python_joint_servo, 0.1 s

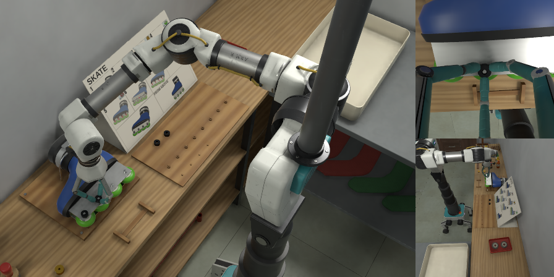R joints 92 -1 -117 70 -79 65 13, 498 150 94, 0 0 -100, -56 -83 0, 16, tips 0 -14 199, 12 7 199, -13 7 199. Torso joints 444. Base. Camera -178 689 1487, 30 -52 -80, -84 -55 4
arm.servo_j([1.608, -0.022, -2.049, 1.224, -1.370, 1.130, 0.220])
arm.gripper.move(0.016)
arm.move_thumb(0.000, -0.014, 0.199)
arm.move_index(0.012, 0.007, 0.199)
arm.move_middle(-0.013, 0.007, 0.199)
torso.move(0.444)
base.move(0.000, 0.000, 0.000)

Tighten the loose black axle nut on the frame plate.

arm.servo_j([1.629, -0.034, -2.089, 1.224, -1.331, 1.102, 0.858])
arm.gripper.move(0.001)
arm.move_thumb(0.000, -0.004, 0.195)
arm.move_index(-0.002, 0.000, 0.194)
arm.move_middle(0.000, -0.002, 0.194)
